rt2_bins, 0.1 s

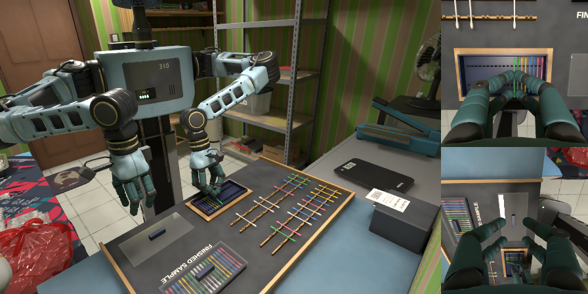R 490 -192 145, 0 0 -100, -98 -21 0, 26, tips 19 -21 131, 19 21 131, -19 21 131, -19 -21 131. L 431 31 53, 28 6 -96, 21 -98 0, 0, tips 19 6 131, 19 -7 131, -19 -9 131, -19 8 131. Base. Camera 986 -249 492, -78 45 -43, 51 86 -4

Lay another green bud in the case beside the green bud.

0 128 128 128 128 128 128 195 128 128 128 128 128 128 128 128 128 128 128 128 128 128 127 128 128 128 255 128 129 128 128 127 128 128 127 128 128 129 128 128 128 128
